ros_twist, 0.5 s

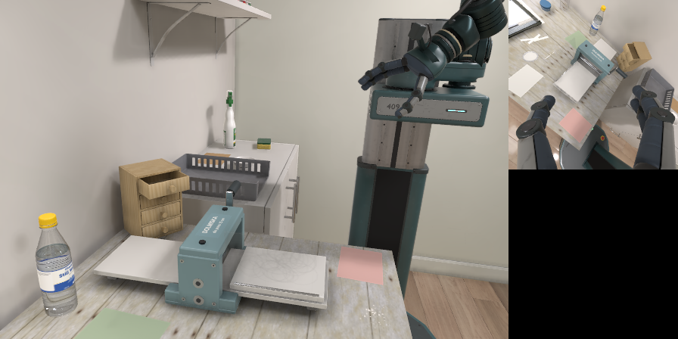R 445 -86 427, 24 -71 -67, -70 -61 39, 96, tips 0 -56 123, 10 55 124, -10 55 124. Camera 1230 -131 518, -92 -24 -32, -27 96 3

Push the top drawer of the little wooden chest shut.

twist: {linear: {x: -0.024, y: -0.207, z: -0.098}, angular: {x: 0.02, y: 0.48, z: 0.47}}
gripper: {position: 0.065}
thumb: {thumb_x: 0.000, thumb_y: 0.019, thumb_z: 0.000}
index: {index_x: 0.000, index_y: -0.029, index_z: 0.000}
middle: {middle_x: 0.000, middle_y: -0.029, middle_z: 0.000}
